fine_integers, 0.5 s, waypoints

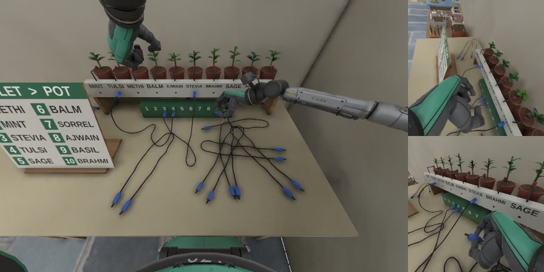R 559 -52 120, -20 57 -80, 94 34 1, 2, tips 18 33 107, 18 56 109, 7 46 62, -10 43 55, -22 42 50. L 544 151 341, 62 -29 -73, -5 -94 34, 14, tips 17 -27 106, 17 -67 107, 6 -43 74, -10 -40 66, -22 -39 59. Base. Head 0 43. Camera 136 0 491, 64 0 -77, 0 -100 0
55852,-5233,12015,-14752,-21117,-5041,243,1826,3330,10740,1838,5571,10945,658,4576,6235,-984,4310,5503,-2227,4185,5032,54392,15097,34068,26424,994,9327,1369,1700,-2674,10621,1750,-6736,10750,635,-4350,7420,-1011,-4000,6596,-2162,-3935,5934,0,0,0,11,7495

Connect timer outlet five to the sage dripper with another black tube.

57490,-6449,20643,-14621,-20964,-5296,0,1927,4822,9845,2137,4174,9948,658,4477,6236,-999,4254,5546,-2202,4174,5030,54397,15260,34048,26366,968,9484,1373,1695,-2649,10604,1750,-6720,10742,625,-4366,7366,-1015,-3991,6592,-2118,-3944,5911,-1,-9,0,3,7489
